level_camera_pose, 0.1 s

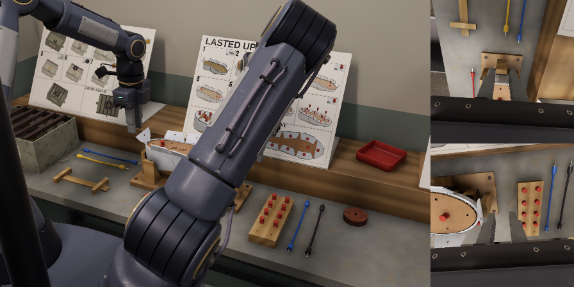R 99 539 916, 0 100 0, 92 0 -39, 22. L -213 533 1055, 0 100 0, 40 0 92, 22. Base. Camera 689, 0 49 87, 100 -1 0
R525635479500600500592500461022 L447633514500600500540500592022 B500500500

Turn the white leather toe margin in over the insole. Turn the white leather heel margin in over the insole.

R519636481500600500592500460022 L451636512500600500540500592022
